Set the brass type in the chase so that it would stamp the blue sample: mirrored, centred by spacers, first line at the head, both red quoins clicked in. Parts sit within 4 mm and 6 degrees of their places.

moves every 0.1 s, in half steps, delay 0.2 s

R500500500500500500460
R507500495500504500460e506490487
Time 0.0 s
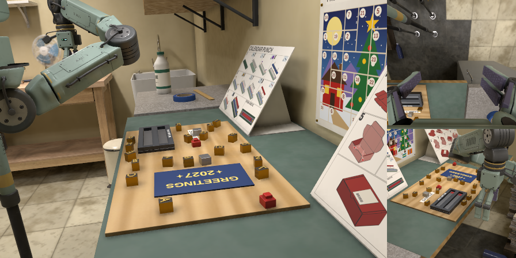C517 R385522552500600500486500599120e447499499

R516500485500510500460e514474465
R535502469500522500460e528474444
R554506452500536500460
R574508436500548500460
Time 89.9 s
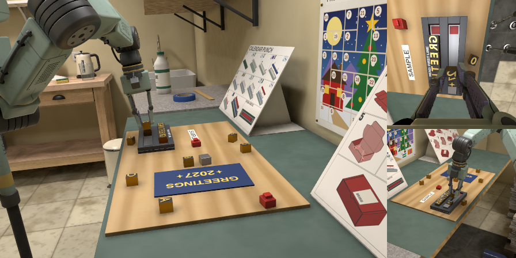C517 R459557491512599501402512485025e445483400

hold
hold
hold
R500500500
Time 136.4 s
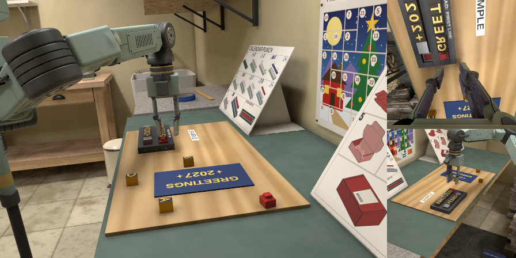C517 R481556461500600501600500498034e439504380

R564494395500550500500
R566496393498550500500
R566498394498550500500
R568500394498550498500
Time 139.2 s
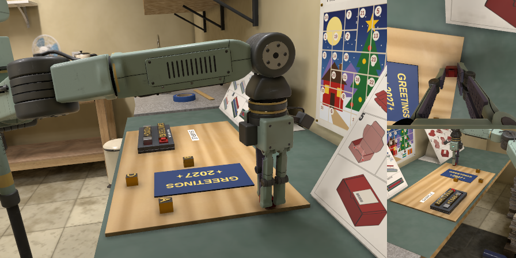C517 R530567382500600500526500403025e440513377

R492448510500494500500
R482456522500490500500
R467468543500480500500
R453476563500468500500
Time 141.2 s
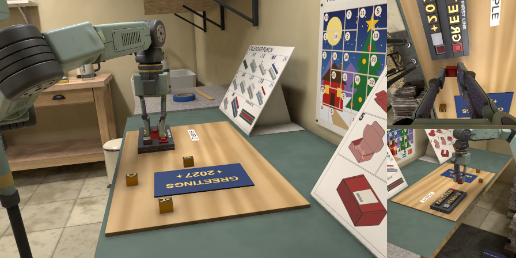C517 R469555459496600500600504502025e436502377

R489522518
R497530515
R499522508
hold
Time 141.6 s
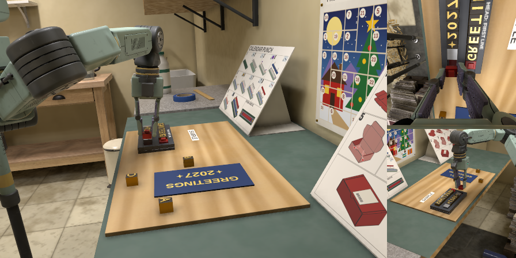C517 R464557466488599498598512514025e442503382

hold
hold
R500500502
R499502506
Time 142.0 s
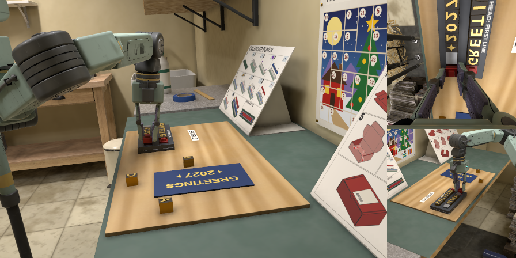C517 R464561468488599498598512514025e443505383

R499506506
R501510504
R500510502502502498500
R498508500502502489500
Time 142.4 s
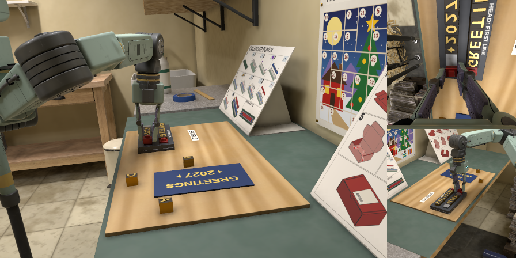C517 R464562469488599498598512514025e444505384

R496508499503500483500
R496508499503500481500
R498506498502500489500
hold
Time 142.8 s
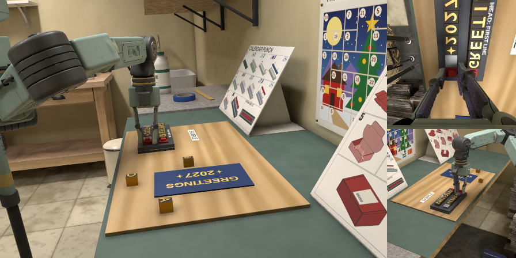C517 R463564469495600500599505514025e442505382

hold
R500500500500500500510
R500500500500500500506
hold
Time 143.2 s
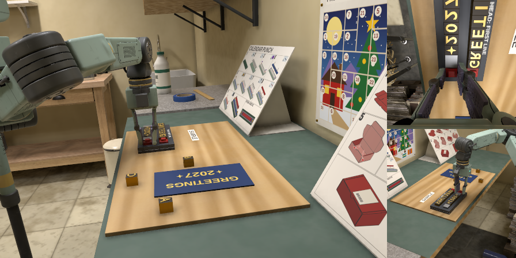C517 R463564469500600501599500514025e441505380

hold
R500498500
R500484500
R502472500500500500482
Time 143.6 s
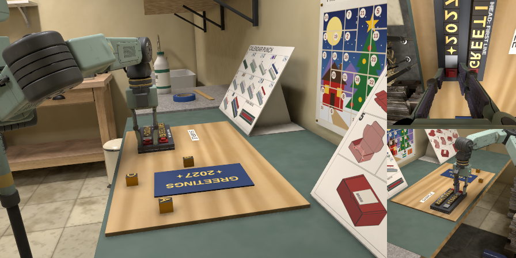C517 R463564469500600501599500514031e441505381

R512478498
R520492496
R516502499
R506506501
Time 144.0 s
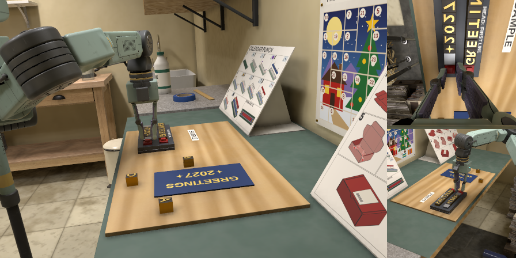C517 R464560468500600501599500514017e440503381

R500514500
R500522500
R500526500
R500532500
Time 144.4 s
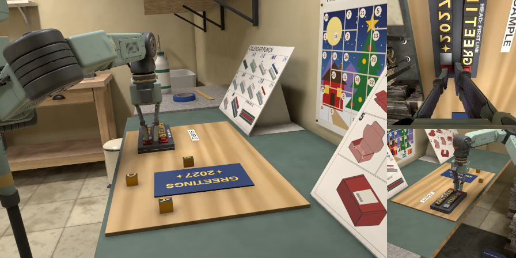C517 R466562468500600501599500514013e441504381

R502534500
hold
hold
R502530500
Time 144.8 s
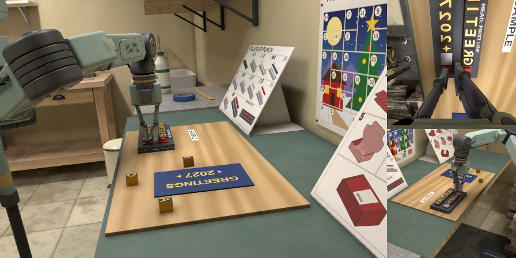C517 R466562468500600501599500514012e441504381

R502514500
R500496500
R496492501
R488490502500500498513
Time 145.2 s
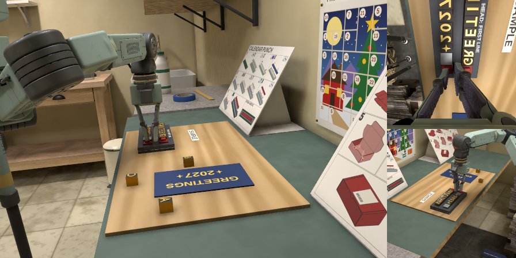C517 R466562468499600500599501514013e441504381

R486494501500500498500
R488498500500500498516
R492500501
hold
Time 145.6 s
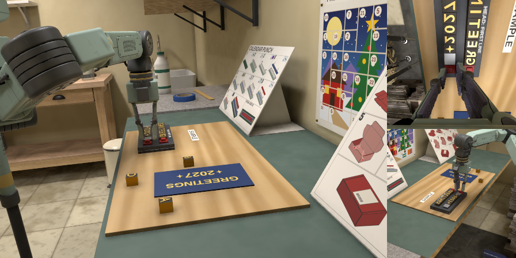C517 R464560468500600500599500514025e440503381

hold
R500502500
R500512500
R500522500
R500522500
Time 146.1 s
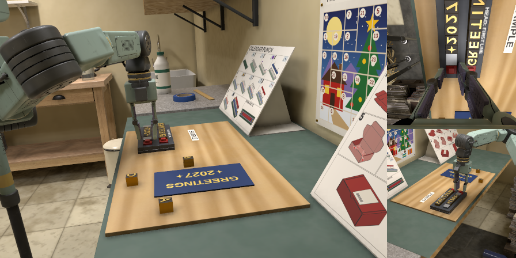C517 R463560469501600500599499514031e440503381

R502512500
R500506500
R500502500
hold
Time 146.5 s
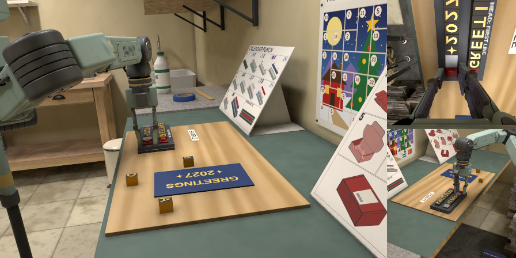C517 R463564469501600500599499514031e441504381

R500500500500500500491
hold
hold
hold
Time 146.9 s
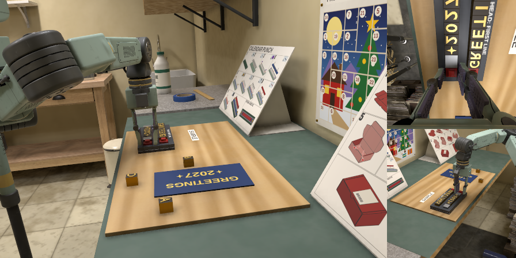C517 R463564469501600500599499514029e441504381

hold
R500498500
R500494500
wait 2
R500498500
R500500500500500500510
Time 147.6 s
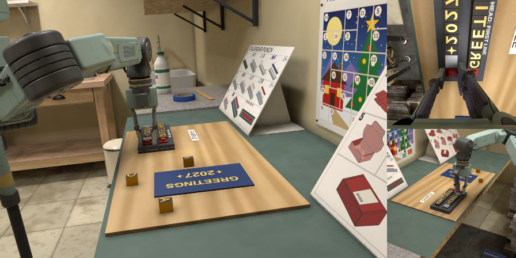C517 R463564469500600500599500514025e441504381

R500500500500500500506
hold
hold
R500498500
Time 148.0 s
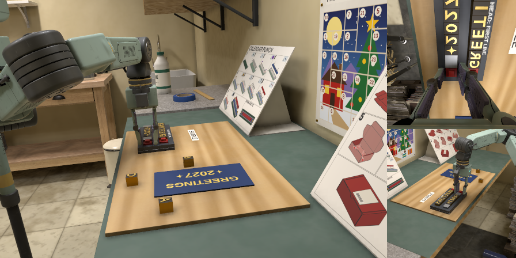C517 R463564469501600500599499514031e441504381

R500484500
R500466500500500500491
R496448501
R491434506500500500540
R480420514500500500540
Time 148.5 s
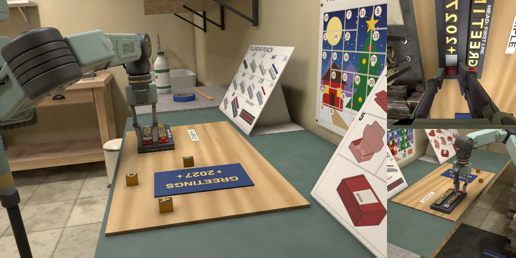C517 R463561469501600500599499514028e440503381

R471408521500500502540
R461410529500500502540
R455420535500500500536e512466532
R459438532e524488532
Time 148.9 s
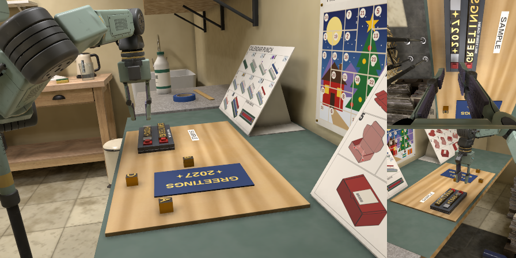C517 R459544471501600501599499514034e439495384

R472460523e521494525
R484480513
hold
hold
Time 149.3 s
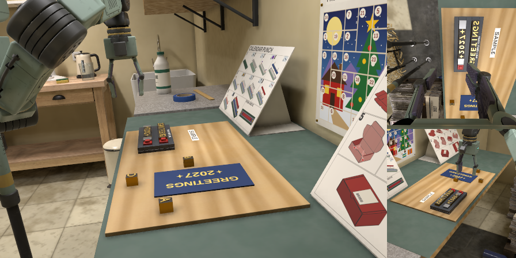C517 R451530477501600501599499514069e442490390

hold
hold
hold
hold
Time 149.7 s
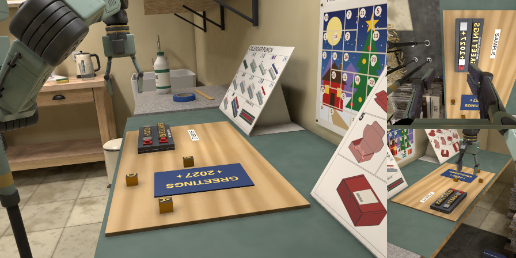C517 R450529478501600501599499514070e442490390

hold
hold
hold
hold
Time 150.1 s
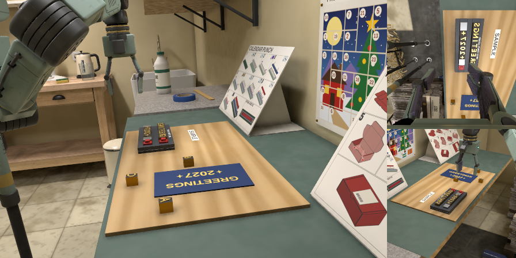C517 R450529478501600501599499514070e442490390

hold
hold
hold
hold
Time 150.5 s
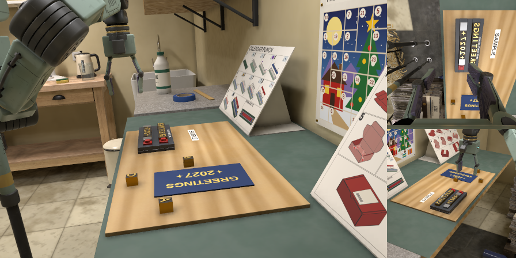C517 R450529478501600501599499514070e442490390

done
